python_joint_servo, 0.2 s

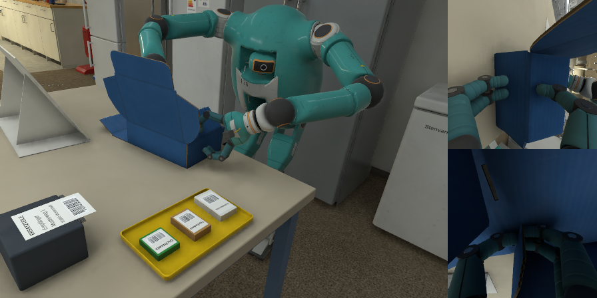R joints 105 39 -87 70 -97 68 151, 642 -92 2, 23 0 -97, 9 100 2, 0, tips 0 -14 129, 12 6 128, -12 1 128. L joints 71 60 -49 79 -56 46 -74, 629 132 70, 29 -82 -50, -2 -53 85, 41, tips 0 30 129, 12 -28 130, -12 -29 131. Torso joints 415. Base. Camera 1242 632 443, -74 -51 -45, -59 80 7
right.servo_j([1.826, 0.689, -1.518, 1.217, -1.700, 1.181, 2.641])
right.gripper.move(0.000)
right.move_thumb(0.000, -0.014, 0.129)
right.move_index(0.012, 0.006, 0.128)
right.move_middle(-0.012, 0.001, 0.128)
left.servo_j([1.237, 1.048, -0.853, 1.379, -0.971, 0.799, -1.291])
left.gripper.move(0.041)
left.move_thumb(0.000, 0.030, 0.129)
left.move_index(0.012, -0.028, 0.130)
left.move_middle(-0.012, -0.029, 0.131)
torso.move(0.415)
base.move(0.000, 0.000, 0.000)

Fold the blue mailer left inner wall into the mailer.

right.servo_j([1.805, 0.667, -1.530, 1.189, -1.709, 1.160, 2.624])
right.move_thumb(0.000, -0.002, 0.124)
right.move_index(0.012, -0.002, 0.126)
right.move_middle(-0.012, -0.002, 0.127)
left.servo_j([1.111, 1.041, -0.772, 1.421, -0.928, 0.673, -1.366])
left.gripper.move(0.040)
left.move_thumb(0.000, 0.029, 0.129)
left.move_middle(-0.012, -0.028, 0.130)
torso.move(0.414)
